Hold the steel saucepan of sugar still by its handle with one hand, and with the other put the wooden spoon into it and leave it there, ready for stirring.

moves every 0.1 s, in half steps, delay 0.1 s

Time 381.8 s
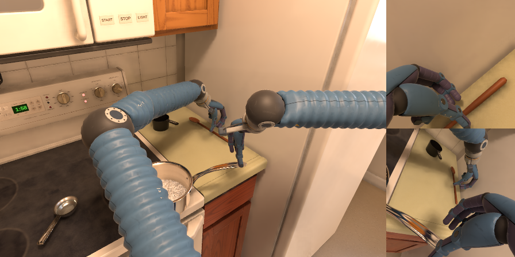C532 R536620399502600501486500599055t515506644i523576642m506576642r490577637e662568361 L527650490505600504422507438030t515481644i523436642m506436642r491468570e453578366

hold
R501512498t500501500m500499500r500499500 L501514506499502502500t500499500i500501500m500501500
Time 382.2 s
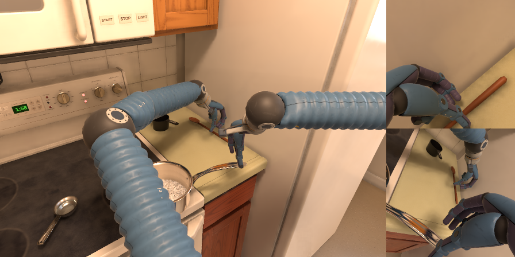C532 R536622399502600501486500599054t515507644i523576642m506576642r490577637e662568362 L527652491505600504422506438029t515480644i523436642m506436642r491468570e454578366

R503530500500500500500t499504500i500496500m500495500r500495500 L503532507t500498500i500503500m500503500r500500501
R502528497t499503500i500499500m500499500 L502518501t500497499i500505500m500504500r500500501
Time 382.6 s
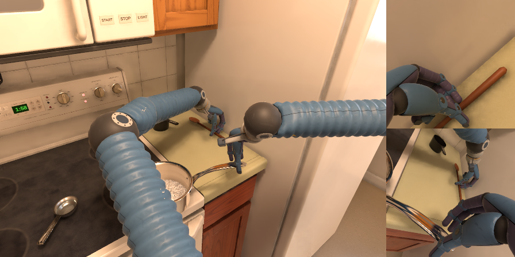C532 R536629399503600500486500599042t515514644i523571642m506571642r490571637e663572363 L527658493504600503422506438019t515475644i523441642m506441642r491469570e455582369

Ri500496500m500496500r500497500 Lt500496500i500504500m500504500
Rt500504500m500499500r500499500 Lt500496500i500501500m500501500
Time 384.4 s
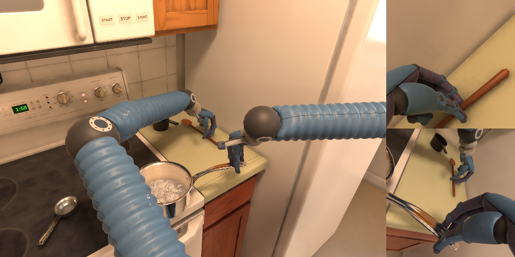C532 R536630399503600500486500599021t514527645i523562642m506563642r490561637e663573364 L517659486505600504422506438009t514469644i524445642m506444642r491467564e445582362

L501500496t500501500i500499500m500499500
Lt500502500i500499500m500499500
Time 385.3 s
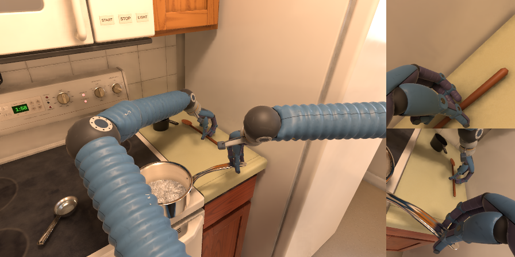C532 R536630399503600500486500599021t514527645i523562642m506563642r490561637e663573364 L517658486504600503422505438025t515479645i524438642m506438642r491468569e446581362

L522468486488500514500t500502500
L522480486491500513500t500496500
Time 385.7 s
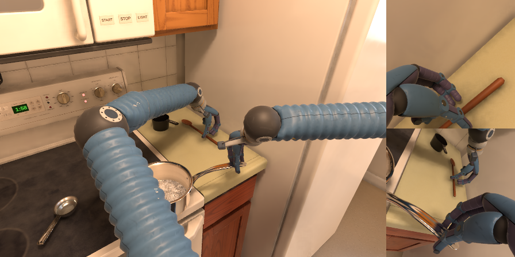C532 R536630399503600500485500599020t514527645i523562642m506563642r490561637e663573364 L520654483496600496422494438032t515485644i524437642m506437642r491468570e452575363

hold
hold
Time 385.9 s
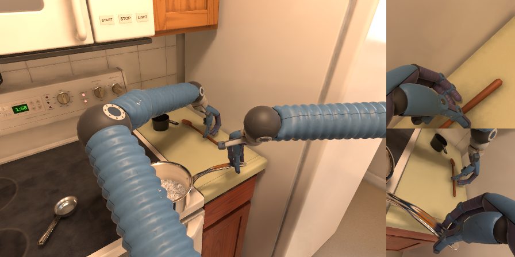C532 R536630399503600500485501599020t515527645i523562642m506563642r490561637e662573364 L520654483494600495422493438028t515481644i524437642m506437642r491468570e452574364

hold
hold
Rt502516499i499491497m500494497r500498500 L504508498502502501500
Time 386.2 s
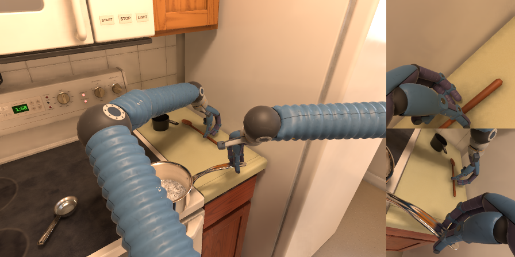C532 R536630399503600500486500599020t514527645i523562642m506563642r490561637e663573364 L520654483494600495422493438027t515480644i524437642m506437642r491468570e453574364

L504520498502504501500t500498500i500502500m500502500
L504524498t500497500m500502499
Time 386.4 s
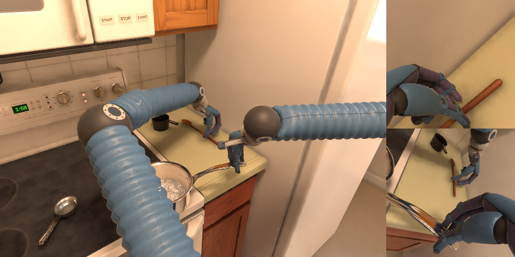C532 R536630399503600500486500599020t515527645i523562642m506563642r490561638e663573364 L520655483494600496421493439027t515480644i524437642m506437642r491468570e453575364

L501520498500502500500t500490500i499504498m500504498r500500498
L501514498t500498500i500502500m500503500r500500501
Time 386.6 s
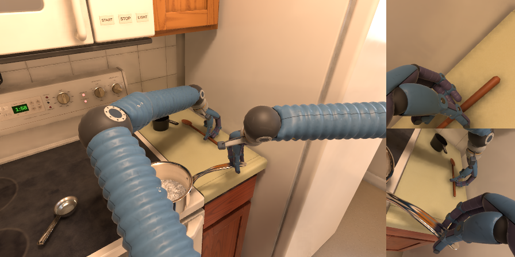C532 R536630399503600500485501599020t515527645i523562642m506563642r490561638e663573364 L520658483494600496421493440024t515478644i524439642m506439642r491468570e453576365

L500512497500500500500t500497500i500503501m500503501r500500501
L500512497t500496500i501501502m500503501
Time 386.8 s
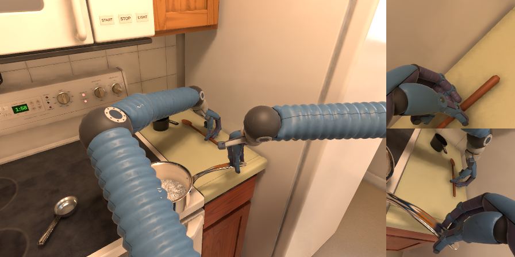C532 R536630399503600500485500599020t515527645i523562642m506563642r490561638e663573364 L521659483494600496420493440018t515474644i523441640m506441641r491468569e453577365

R501496498 L498514496i501502501m500504500
Li501502501m500504500
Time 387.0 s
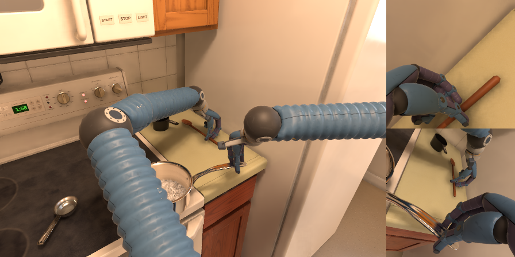C532 R536630399503600500485500599020t515527645i523562642m506563642r490561638e663573364 L521659483495600497420494440016t515474644i523443641m506443642r491468570e452577365

Lt500495499i500502501m500504500
Li500502502m500504501
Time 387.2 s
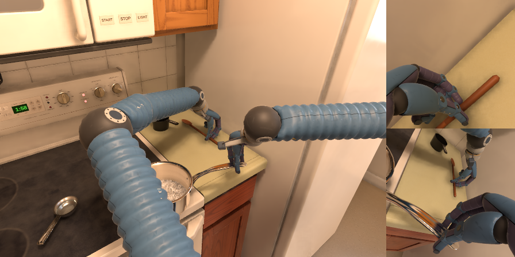C532 R536630399503600500486501599020t515527644i523562642m506563642r490561638e662573364 L521659483495600497420494440013t515474644i524445641m506446641r491468570e452577365

Lt500501500i500502501m500498500
Lt500493500i499501500m500503499r500500499
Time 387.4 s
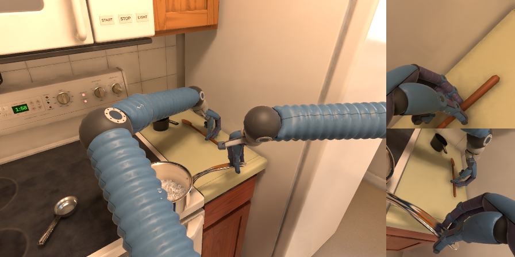C532 R536630399503600500486501599020t515527644i523562642m506563642r490561638e662573364 L521659483495600497420494440010t515472644i524446641m506447642r491468570e452577365

L497516493t501480499i499505498m500507496r500500496
Lt502468496i498509496m499512494
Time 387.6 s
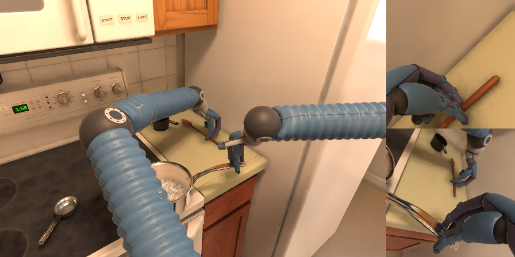C532 R536630399503600500485501599020t515527644i523562642m506563642r490561638e662573364 L521659483495600497420494440011t515473644i523447641m506446642r491468570e452578365

Lt503467496i498510496m499512494r500500496
L498514496m499513494r500499496
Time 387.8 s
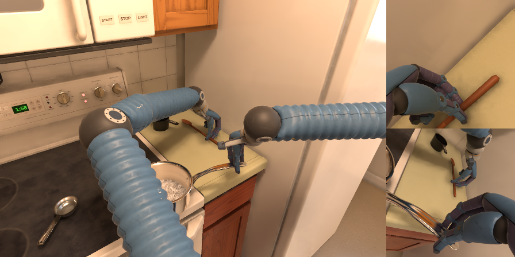C532 R536630399503600500485500599020t515527644i523562642m506563642r490561638e662573364 L521659483495600497420494440008t514470644i523447641m506447641r491468567e452577365

Li498511496m500513494
Lr500499497
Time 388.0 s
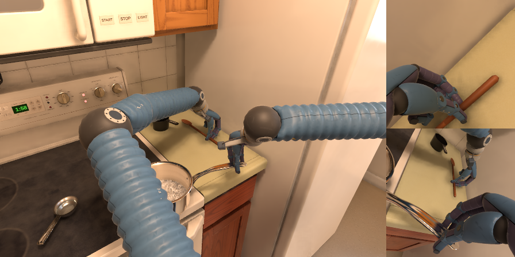C532 R536630399503600500486500599020t515527644i523562642m506563642r490561638e662573364 L521659483495600496420494440007t514470644i523447641m505447641r491468565e452577365

Lr500499497
hold
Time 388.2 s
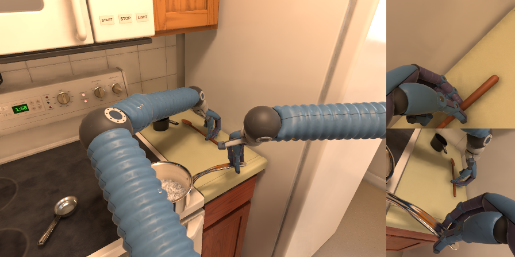C532 R536630399503600500486500599020t515527644i523562642m506563642r490561638e662573364 L521659483495600496420494440007t514470645i523447641m506447641r491467563e452577365

Lr500499497
hold
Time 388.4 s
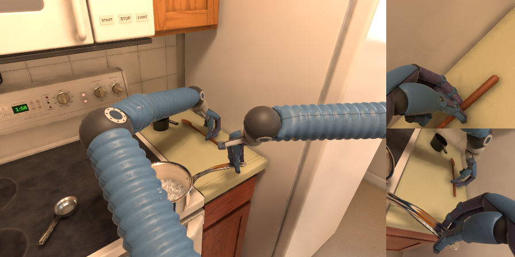C532 R536630399503600500486500599020t515527644i523562642m506563642r490561638e662573364 L521659483495600496420493440007t514470645i523447641m506447641r491466561e452577365

Lr500498498
hold
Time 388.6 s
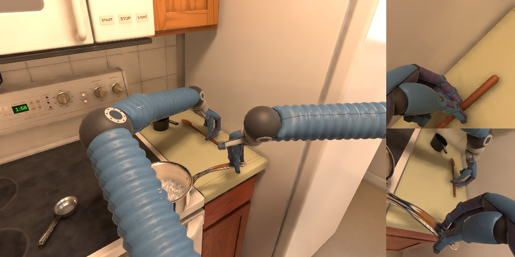C532 R536630399503600500486500599020t515527644i523562642m506563642r490561638e662573364 L521659483495600496420493440007t514470645i523447641m506447641r491466559e452577365

hold
L498508496
L498502496
L499494494
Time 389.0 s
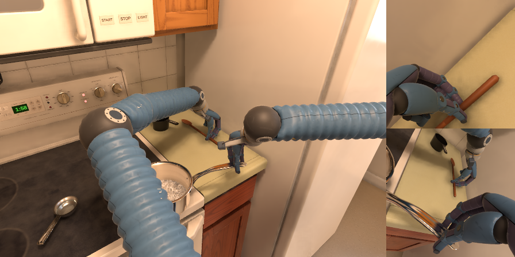C532 R536630399503600500486501599020t515527644i523562642m506563642r490561638e662573364 L521659483494600496420493440007t514469645i523447641m506447641r491464558e452577365

L500484490
L501466488
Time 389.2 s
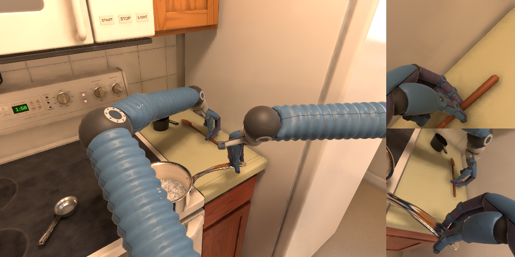C532 R536630399503600500485501599020t515527644i523562642m506563642r490561638e662573364 L520659483494600496420493440007t514469645i523447641m506447642r491464558e452577365

L502450487
L502438487
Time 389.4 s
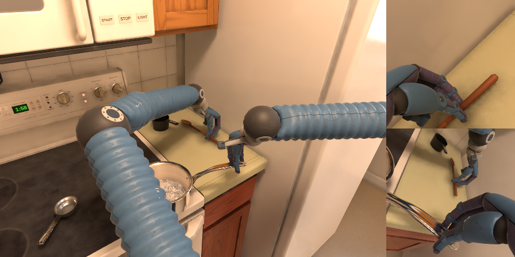C532 R536630399503600500485501599020t515527644i523562642m506563642r490561638e663573364 L520655482494600496420493440007t514468645i523447641m506447642r491464558e452576364

L502436487
L502436487e506480495
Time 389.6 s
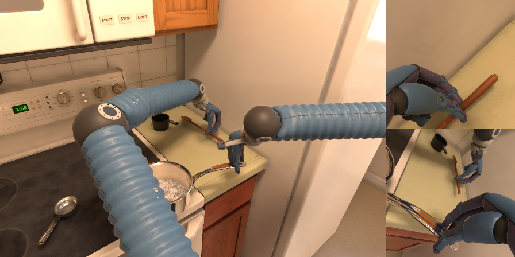C532 R536630399503600500485500599020t515527644i523562642m506563642r490561638e663573364 L520649481494600496420493440007t514468645i523446641m506447642r491464558e451573362

L504446488e508482496
L503464492
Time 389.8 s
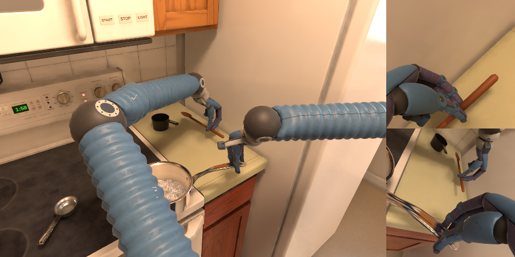C532 R536630399503600500485501599020t515527644i523562642m506563642r490561638e663573364 L520643479494600496420493440007t514468645i523446641m506447642r491464558e451570360

hold
hold
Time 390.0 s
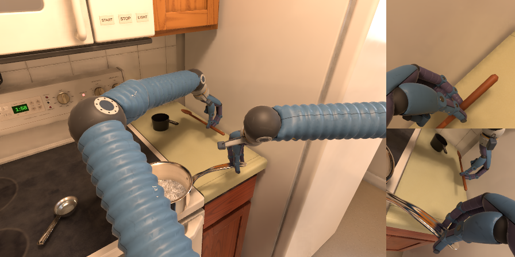C532 R536630399503600500485501599020t515527644i523562642m506563642r490561638e663573364 L521640479494600496420493440007t514468645i523446641m506447642r491464558e451568359

hold
hold
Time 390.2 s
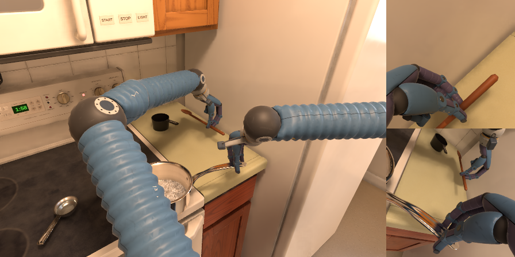C532 R536630399503600500485501599020t515527644i523562642m506563642r490561638e663573364 L520640479494600496420493440007t514468645i523446641m506447642r491464558e451568360

Rt503516500r500497499
hold
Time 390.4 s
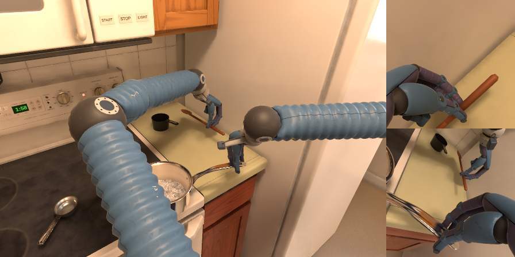C532 R536630399503600500485501599020t515527645i523562642m506563642r490561638e663573364 L521640479494600496420493440007t514468645i523446641m506447642r491464558e451568360

L503496495
hold
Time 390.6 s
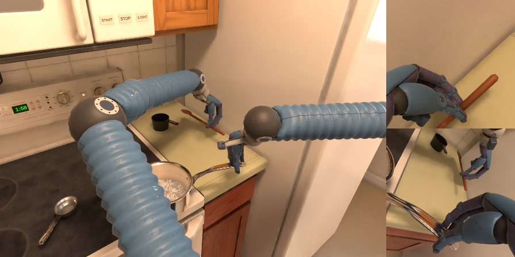C532 R536630399503600500485501599020t515528645i523562642m506563642r490561638e663573364 L521640479494600496420493440007t514468645i523446641m506447642r491464558e451568360

hold
Lt504471495
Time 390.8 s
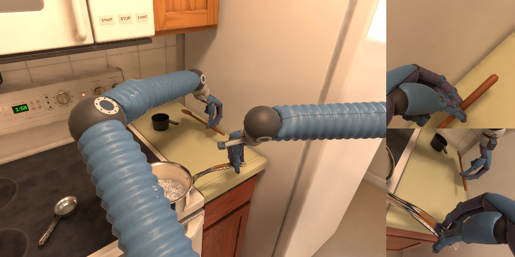C532 R536630399503600500485501599020t515528645i523562642m506563642r490561638e663573364 L521640479494600496420493440007t514468645i523446641m506447642r491464558e451568359

hold
hold
